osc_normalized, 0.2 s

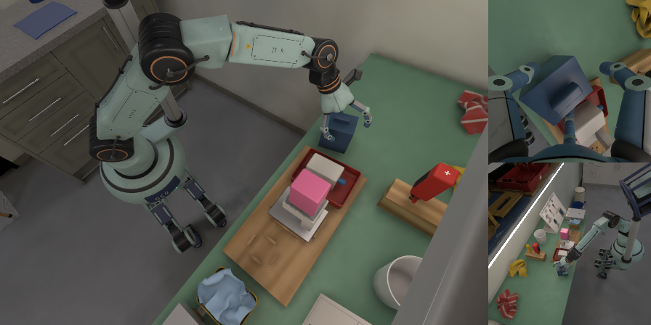R 377 573 106, 44 20 -87, 77 -60 24, 101, tips 0 -59 146, 51 29 146, -51 29 146. Base. Camera 576 101 722, -44 22 -87, 63 77 -12

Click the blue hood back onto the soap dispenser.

[0.024, 0.011, -0.053, -0.004, 0.003, 0.004, -0.25, 0.000, 0.022, 0.000, -0.016, -0.010, 0.000, 0.017, -0.010, 0.000, 0.000, 0.000, 0.000]
